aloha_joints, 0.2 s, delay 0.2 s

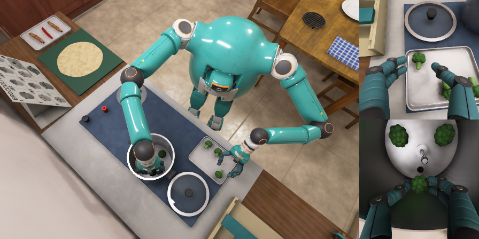R joints 96 44 -74 62 -89 80 97, 634 -159 130, 13 8 -99, -52 86 0, 33, tips 0 -25 145, 12 25 146, -12 26 146. L joints 51 63 -44 126 -135 66 -48, 498 159 83, 57 -28 -77, -47 -88 -2, 50, tips 0 34 146, 12 -33 147, -12 -33 146. Torso joints 466. Base. Camera 731 -32 1028, -39 -10 -92, -33 94 4
[0.897, 1.096, -0.774, 2.193, -2.361, 1.159, -0.829, 0.40, 0.000, 0.034, 0.146, 0.012, -0.033, 0.147, -0.012, -0.033, 0.146, 1.681, 0.767, -1.291, 1.082, -1.550, 1.402, 1.700, 0.27, 0.000, -0.025, 0.145, 0.012, 0.025, 0.146, -0.012, 0.026, 0.146, 0.466, 0.000, 0.000, 0.000]

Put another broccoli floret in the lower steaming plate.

[0.897, 1.096, -0.774, 2.193, -2.361, 1.159, -0.829, 0.40, 0.000, 0.034, 0.146, 0.012, -0.034, 0.147, -0.012, -0.033, 0.146, 1.661, 0.782, -1.295, 1.123, -1.559, 1.384, 1.721, 0.15, 0.000, -0.017, 0.143, 0.012, 0.019, 0.145, -0.012, 0.019, 0.144, 0.466, 0.000, 0.000, 0.000]
